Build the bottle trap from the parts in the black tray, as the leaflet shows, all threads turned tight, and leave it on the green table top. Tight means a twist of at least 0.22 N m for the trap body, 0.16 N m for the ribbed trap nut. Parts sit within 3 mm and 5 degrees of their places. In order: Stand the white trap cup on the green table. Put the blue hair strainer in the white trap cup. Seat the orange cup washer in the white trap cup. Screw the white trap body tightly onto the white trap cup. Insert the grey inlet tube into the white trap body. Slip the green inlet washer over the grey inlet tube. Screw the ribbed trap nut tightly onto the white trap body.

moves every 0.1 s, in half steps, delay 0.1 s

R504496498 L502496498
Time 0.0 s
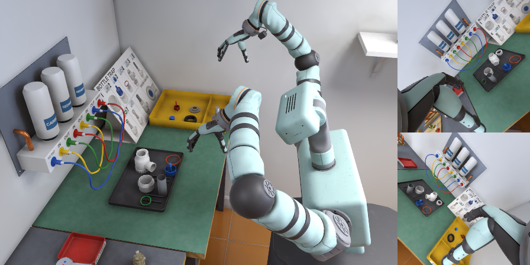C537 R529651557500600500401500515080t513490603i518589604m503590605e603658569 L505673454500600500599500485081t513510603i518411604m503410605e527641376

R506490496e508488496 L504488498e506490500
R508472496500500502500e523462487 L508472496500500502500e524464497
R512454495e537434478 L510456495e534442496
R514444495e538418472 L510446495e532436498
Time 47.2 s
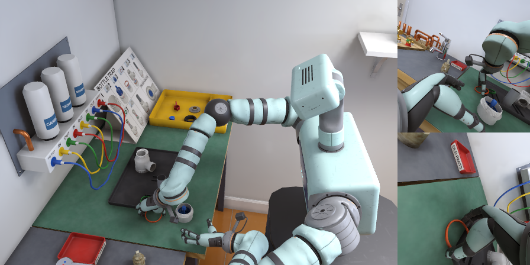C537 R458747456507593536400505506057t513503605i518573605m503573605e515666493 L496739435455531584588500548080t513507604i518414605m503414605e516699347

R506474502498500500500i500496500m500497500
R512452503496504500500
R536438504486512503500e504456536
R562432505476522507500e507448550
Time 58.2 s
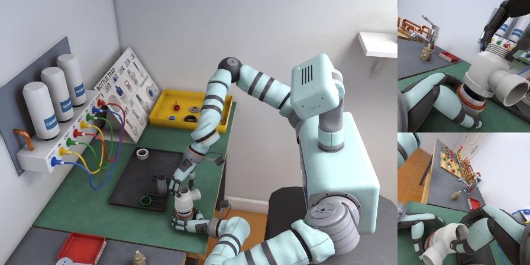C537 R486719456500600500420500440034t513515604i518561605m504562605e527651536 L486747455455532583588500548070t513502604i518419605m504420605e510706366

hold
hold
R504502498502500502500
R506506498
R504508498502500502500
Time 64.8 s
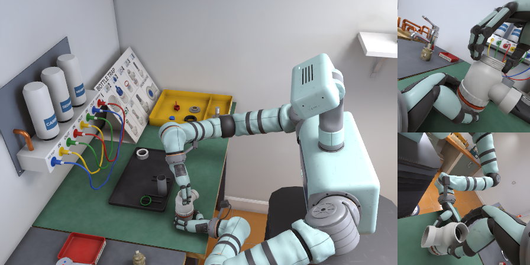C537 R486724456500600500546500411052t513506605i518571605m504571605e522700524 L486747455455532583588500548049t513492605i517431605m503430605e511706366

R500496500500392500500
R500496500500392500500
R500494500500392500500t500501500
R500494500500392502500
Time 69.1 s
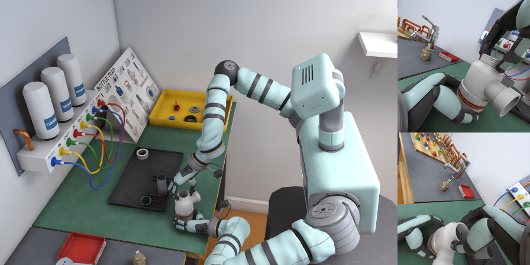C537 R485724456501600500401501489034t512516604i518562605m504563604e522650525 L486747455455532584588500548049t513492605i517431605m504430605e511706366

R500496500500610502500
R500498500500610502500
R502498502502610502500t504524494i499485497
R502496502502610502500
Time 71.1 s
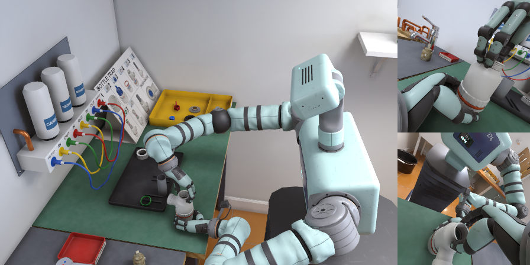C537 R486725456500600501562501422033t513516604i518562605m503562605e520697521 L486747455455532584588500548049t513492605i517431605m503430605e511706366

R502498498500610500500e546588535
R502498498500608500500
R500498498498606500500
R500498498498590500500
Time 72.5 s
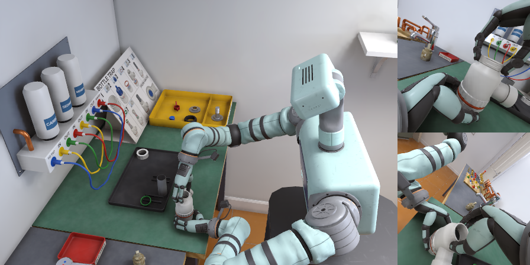C537 R486725456500600500456500410038t513513605i518563605m503563605e531716528 L486747455455531583588500548049t513492605i517431605m503430605e511706366

R502496500500426500500t500495500i500506500m500506500e479472491
R504498500500404500500t500489500i500510500m500511500
R504498500500396498500t500486500i500514500m500515500
R502496500500394500500t500486500i500514500m500515500
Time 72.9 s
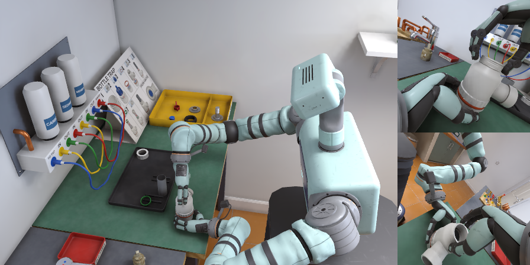C537 R486725456500600501515501401053t513506605i518571606m503572605e525706525 L486747455455532583588500548049t513492605i517431605m503430605e511706366

R502496502500394500500i500510500
R502496502500394500500t500496500e459414442
R502496500500394500500m500501500
R502496500500394500500
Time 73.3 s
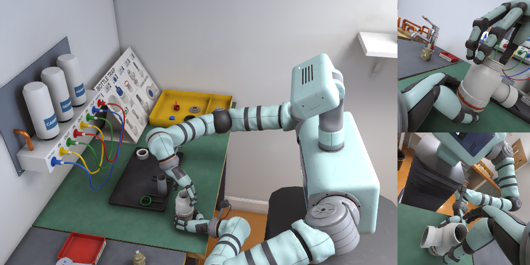C537 R486725456501600500582500443076t513495605i518584606m503584605e516687514 L486747455455531583588500548049t513492605i517431605m503430605e510706366

R502494502500396502500
R502496502500394502500
R502498502500394500500
R502498502500394500500
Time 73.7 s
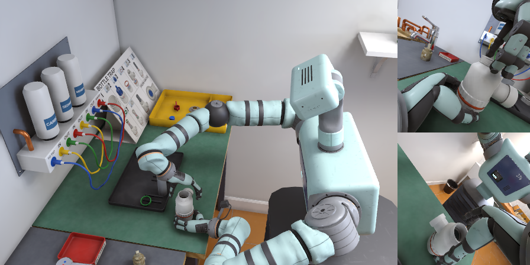C537 R486724456500600500598500519076t513495605i518584606m503584605e514669497 L486747455455531583588500548049t513492605i517431605m503430605e510706366

R502498502500394500500
R502498502502394500500
R502498502500394500500e508466492
R500498502500394500500
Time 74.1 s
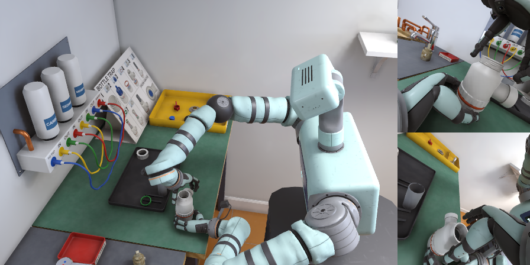C537 R486724456500600501554499584076t513495605i518584606m503584605e516659491 L486747455455531584588500548049t513492605i517431605m503430605e510706366

R500498502500394500500
R502498500500396500500
R502496500500396500500e504472540
R500496500500396500500
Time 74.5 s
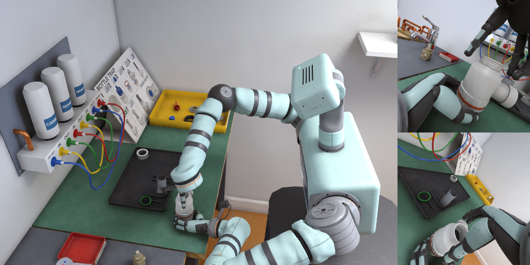C537 R485725456500600501475499597076t513495605i518584606m503584605e518651497 L486747455455531584588500548049t513492605i517431605m503430605e511706366

R500498500500396500500
R502498500500398500500e506492574
R504500500500414498500
R502504500500434498500
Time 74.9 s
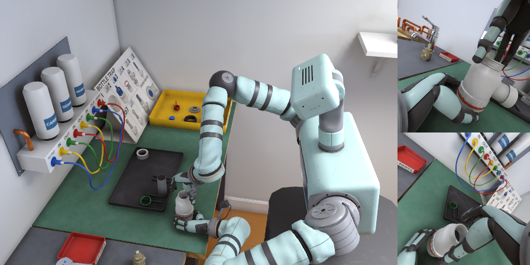C537 R485725456499600501414499551076t513495605i518584606m503584605e519648511 L486747455455531583588500548049t513492605i517431605m503430605e510706366

R502512500498464500500
R502520500498490500500
R500518500
R502514500 Lt501466492m501512498
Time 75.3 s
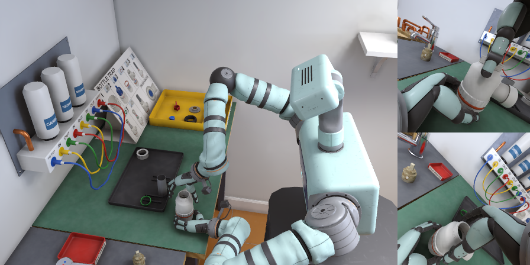C537 R485728456500600500404500529076t513495605i518584606m503584605e519650514 L486747455455532583588500548049t513492605i517431605m503430605e510706366

hold
hold
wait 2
R500498502t500502500i499498500m500497500
Rt500507500i499492500m500492500
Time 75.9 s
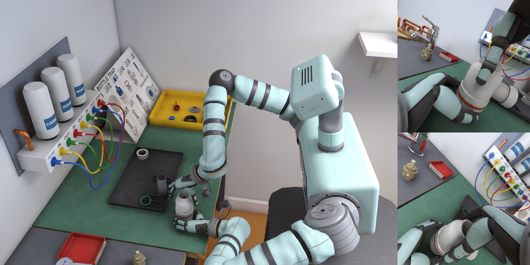C537 R485730456500600500405500530076t513495605i518584606m503584605e518651514 L486747455455532583588500548049t513492605i517431605m504430605e510706366

R502498500t500511500i500489500m500488500
R502498500500502500500t500510500i500490500m500488500
R502498502500522500500t500509500i500490500m500488500
R502498502500546500500t500497500i500491500m500495500
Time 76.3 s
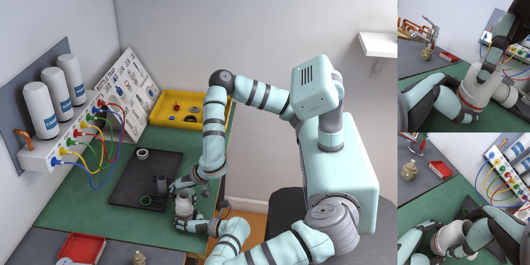C537 R485730456500600500406500533055t513504605i518572606m503571605e518651512 L486747455455532583588500548049t513492605i517431605m504430606e510706366

R502498500500572502500t500499500i500501500m500500499
R502498500500594502500t501513499i500496499m500497499
R504498502500602500500t502528497i499489498m500493498
R504498502500604500500t503534494i499480496m500488498e493534446
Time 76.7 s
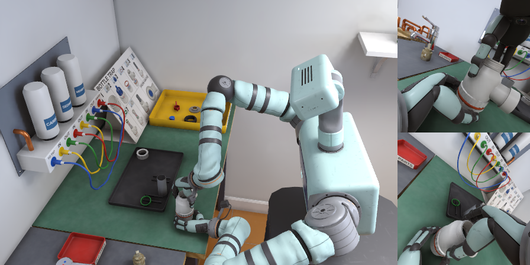C537 R485730456500600500440500580052t512505605i518570605m503570605e517653499 L486747455455531584588500548049t512492605i517431605m504430606e510706366

R504498502500604500500t502531495i499480497
R504498502500602500500t502533493i499477496m501484497
R504498502500602502500
R504498502500604502500m501485497
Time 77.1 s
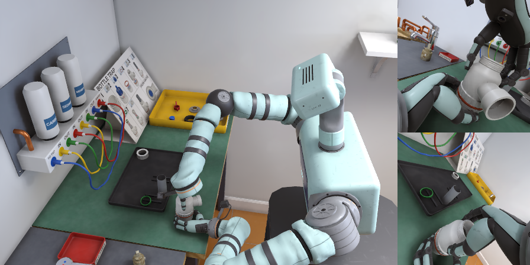C537 R485730456500600501516499599050t513506605i518569605m503569605e516661491 L486747455455531584588500548049t512492605i517431605m504430606e511706366

R504498502498602500500
R504498502498602500500e493550510
R504498500500602502500
R504498500500602502500
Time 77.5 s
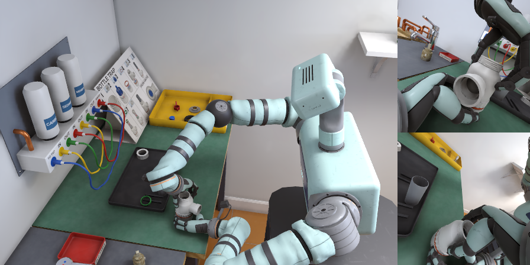C537 R486730456500600501582500557050t513506605i518569605m503569605e514670493 L486747454455531584588500548049t512492605i517431605m504430606e511706366

R504500500498602502500
R502500502498598500500
R502498502500574500500
R502498500500544500500e506538532
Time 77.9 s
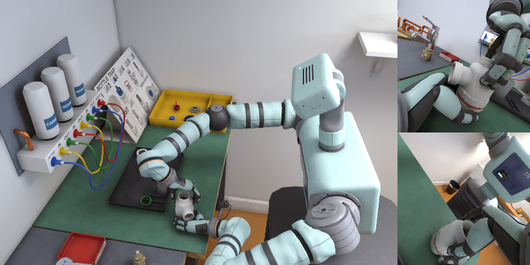C537 R486730456501600501599500487050t512506605i518569605m504569605e515682506 L486747454455531584588500548049t512492605i517431605m504430606e511706366

R502498498500520502500
hold
hold
R500498500500516502500t508533493
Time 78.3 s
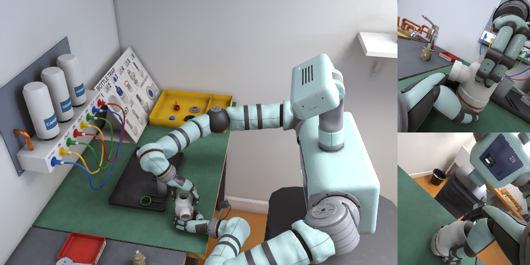C537 R486730456501600501597500474050t509506604i519568605m504570605e515685508 L486747454455531584588499547049t512492605i517431605m504430606e511706365

R500498500500530502500
R502498500500528502500
R500498500500520502500t510534493
L502498502498498502500
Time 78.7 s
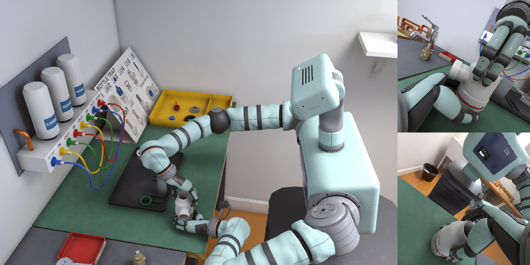C537 R486730456501600501591499458050t507506604i519568605m505570605e516689512 L486747455456531584588499547049t512492605i517431605m504430606e511706365

R500498498
Rt513534493i498480495m499484496 Lt503467492i500524495
hold
Rt510526497i498485498m499488498 Lt502475495i500519497m500510498
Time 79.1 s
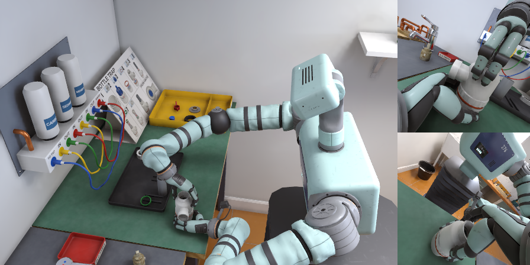C537 R486730456501600501590499456050t508506604i519567605m505570605e516689513 L486747454456531584589500546049t512491605i518430605m504429606e511706365

Rt503509500i499495500m499496500 Lt500491500i499506500m500504500
R500496498t499500500i500501500m500501500 Lt500501500i499500500m500499500
Rt499499500i500501500m500501500 Lt500501500i499499500m500499500
R502496500t500498500i499502500m500502500 Lt500502500i500499500m500498500
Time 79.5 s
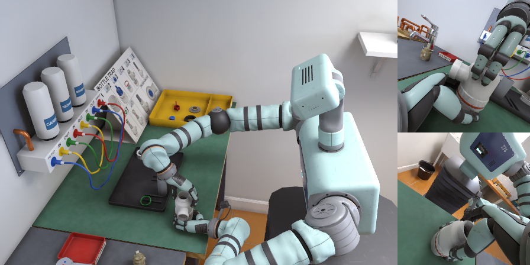C537 R486730456501600501590499456053t507504604i520569605m505571606e516689512 L486747455456532584588500547052t513493604i517429606m504428606e511706365

Rt500498500i499502500m500502500 Lt500502500i500498500m500498500
Rt501496500i499506500m500505500 L504496498t500506500i500495500m500495500
R502484500500488502500t503493500i499512500m499509500 L509492489t500510499i500488499m500490499
R502472500500474500500t504495500i499509500m499507500 L515488479t500512499i500487499m500487499
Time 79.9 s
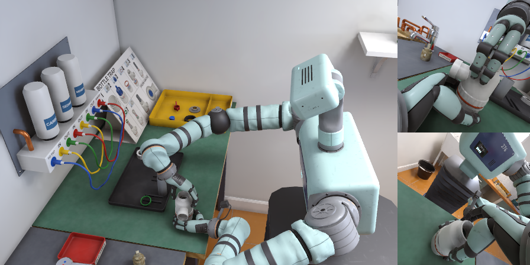C537 R486730456500600501590500457061t507501604i519574606m505575606e516688512 L486747454455532583588500547060t513497605i517425606m504424606e511706365

R504460500500452500500t504498500 L517488473t500509500i500491500m500492499
R502450502500432500500 L515488473i500497500
R493452512500424500500 L511490481
R481462525500420500500t501500501 L508494492t500499500
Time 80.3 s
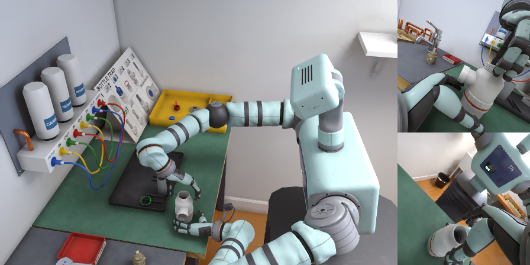C537 R486721457500600500600500496070t511498604i518581606m504581606e514671502 L489745449455532583588500548081t512508604i517414605m504415605e512705360

R470474542500412500500 L504496498
R461484552500402502500t501501500
R459492556500398502500
R459498558502398500500
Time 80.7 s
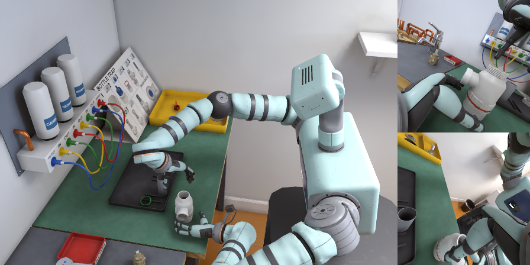C537 R478716466500600500579501561070t512498605i518581606m504581606e516657494 L490745448455532583588500548080t513507604i517414605m504415605e512705359

R459506558502398500500e502482530
R459512556502398500500e503488554
R463516550500402500500e502494564
R468522542500412500500e504500566
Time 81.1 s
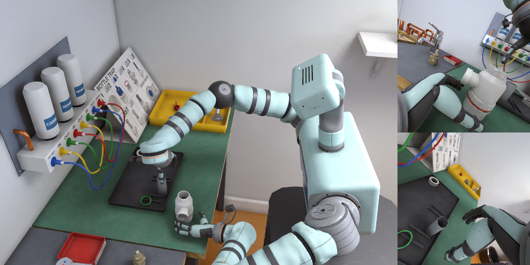C537 R468718478500600501515499599069t512498604i518581606m504581606e517652504 L490745448455532583588500548080t513507604i517414605m504415605e512704360

R480524529500438502500 L502498500
R489522515498464502500
R496518506498484500500
R502510502500496500500
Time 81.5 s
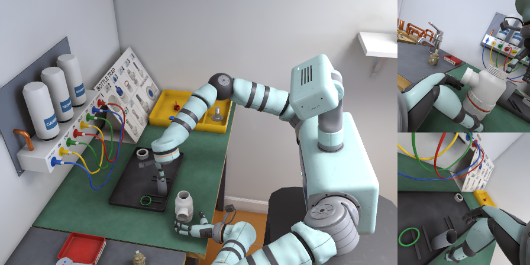C537 R464724483500600500474500597069t512498604i518581606m504581606e517654512 L490745448455532583588500548080t513507604i517414605m504415605e512705359

R504502500
R502500500
R502498500
hold
